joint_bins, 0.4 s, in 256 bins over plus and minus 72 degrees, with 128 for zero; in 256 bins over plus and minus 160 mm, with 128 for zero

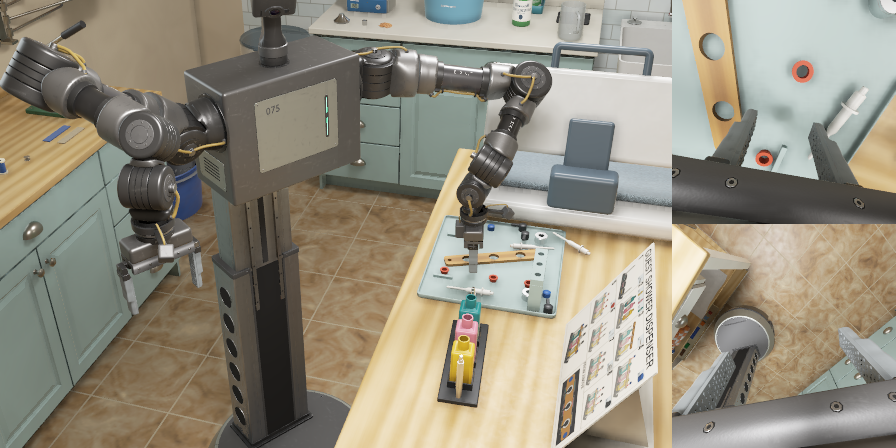R joints -19 132 16 113 -65 32 134, 418 -477 407, 0 0 -100, 0 -100 0, 110. L joints 82 58 -124 125 -58 -29 16, 337 373 57, 4 3 -100, 70 -71 0, 56. Torso joints 925. Base. Camera 1488 -884 1230, -69 50 -53, 60 80 -3

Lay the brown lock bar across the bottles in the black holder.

127 128 128 127 128 128 127 255 134 154 131 120 126 144 116 129 128 128 128 128
